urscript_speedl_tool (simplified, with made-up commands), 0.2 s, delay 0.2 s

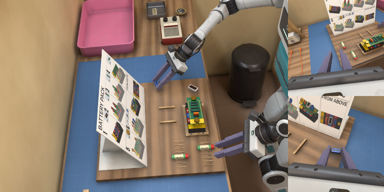R -50 1220 1156, -66 72 -21, -30 0 96, 42. L 162 1072 682, -73 67 15, 20 0 98, 30. Base. Camera 1266, -7 75 66, 100 9 0

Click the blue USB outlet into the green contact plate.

right: speedl(in_tool([0.000, 0.002, 0.001, 0.00, 0.00, 0.00]), a=5)
right: rq_move(209)
left: speedl(in_tool([0.000, 0.000, 0.000, 0.00, 0.00, 0.00]), a=5)
left: rq_move(196)
set_base([0.000, 0.000, 0.00])
